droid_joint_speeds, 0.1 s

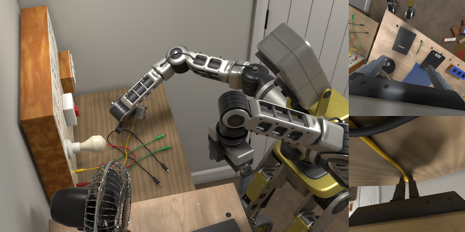R joints 83 63 -108 73 70 -109 150, 342 -560 16, -58 -48 -66, 64 -77 0, 10. L joints 151 12 -131 49 -33 115 -153, 437 162 472, 0 0 -100, 0 100 0, 110. Torso joints 360. Base. Camera 870 705 1367, -33 -61 -72, -87 50 -2

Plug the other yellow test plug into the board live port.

[0.30, 0.07, -0.24, 0.21, -0.01, -0.02, -0.08, 1.00, 0.00, 0.00, 0.00, 0.00, 0.00, 0.00, 0.00, 0.00, 0.001, 0.000, 0.000, 0.00]
